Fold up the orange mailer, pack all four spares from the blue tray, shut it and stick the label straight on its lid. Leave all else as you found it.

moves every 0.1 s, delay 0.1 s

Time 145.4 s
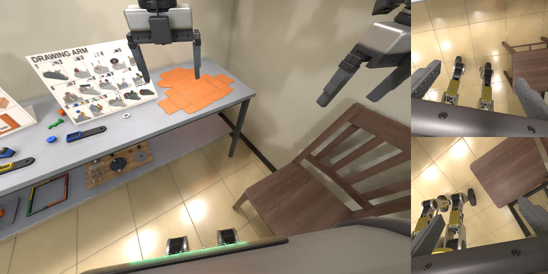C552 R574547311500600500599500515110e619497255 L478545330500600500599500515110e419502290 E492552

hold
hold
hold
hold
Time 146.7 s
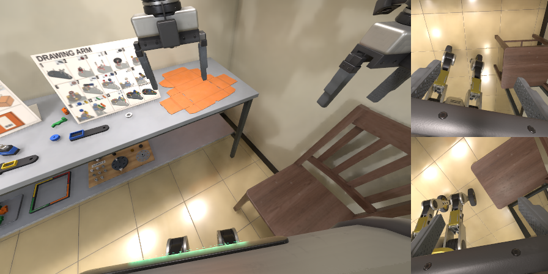C552 R574547310500600500599500515110e619497254 L483547327510599494596492526110e419503290 E492552

L522502486490484489500e497504501
L524501485488482488500e497505501
L527499483485480488500e497506501
L529496482482478488500e497506501
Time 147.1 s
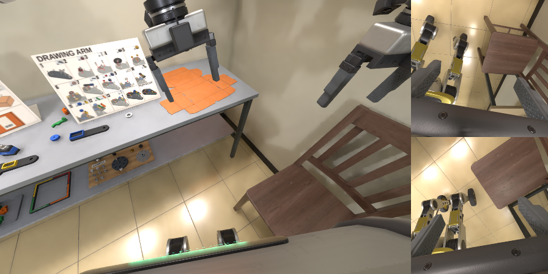C552 R574547310500600500599500515110e619497254 L493548322528595485585483549110e417505290 E492552

L530493482479477487500e497506501
L530490482476475488500e495507500
L529487483472473489500e495507500
L529483484469472489500e495509501
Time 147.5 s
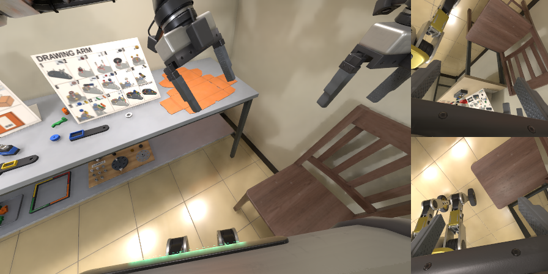C552 R574547310500600500599500515110e619497254 L505545314551581472560489580110e416507291 E492552

L528480487465472490500e494509500
L527477490461472491500e495508500
L525476494458472493500
L523475499454472494500
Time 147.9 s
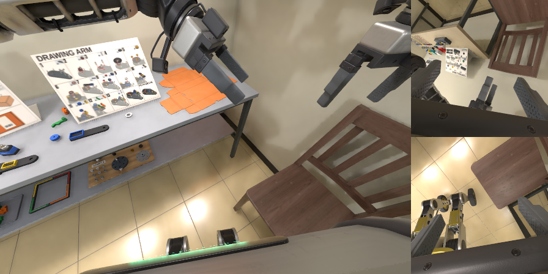C552 R574547310500600500599500515110e619497254 L518537308575555464523529593110e414510291 E492552

L520475504450473495500
L516475509447474496500
L513478514444475496500
L510483519442477496500
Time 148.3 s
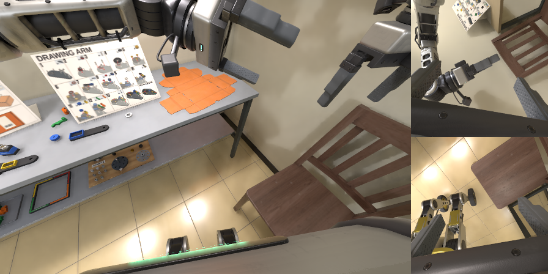C552 R574547310500600500599500515110e619497254 L526526310592523470496585553110e412514291 E492552

L506488524439479497500
L504494529437479497500
L503501535436478496500
L504510542438475495500
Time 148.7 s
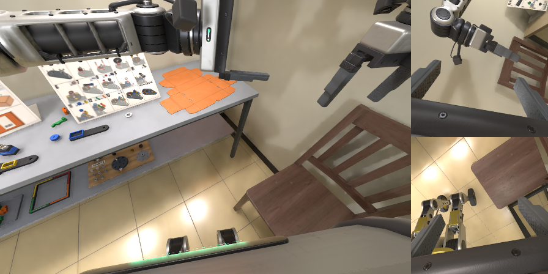C552 R574547310500600500599500515110e619497254 L529520320600501493497594465110e410518291 E492552

L503519545442473495500
L500528542445474497500
L496537535447474498500
L493544528450474499500e507511504
